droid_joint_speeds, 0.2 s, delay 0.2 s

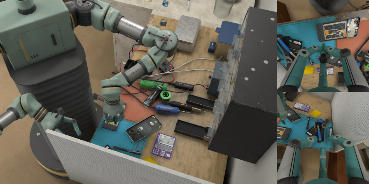R joints 78 31 -126 142 15 -94 -131, 411 -30 141, 71 50 -50, 49 -86 -15, 36, tips 0 -26 146, 23 13 147, -22 12 146. L joints 84 41 -105 126 103 -93 89, 381 169 97, 0 0 -100, -90 43 0, 6, tips 0 14 146, 10 -5 147, -8 -3 146. Torso joints 376. Base. Camera 1015 -79 1259, -50 29 -82, 48 87 1

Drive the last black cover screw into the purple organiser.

[0.00, 0.00, 0.00, 0.00, 0.01, 0.00, 0.00, 0.75, 0.000, 0.000, 0.000, 0.000, 0.000, 0.000, 0.000, 0.000, 0.000, -0.15, 0.03, 0.20, 0.03, 0.05, -0.19, -2.07, 0.76, 0.000, 0.000, 0.000, 0.000, 0.000, 0.000, 0.000, 0.000, 0.000, -0.002, 0.000, 0.000, 0.00]
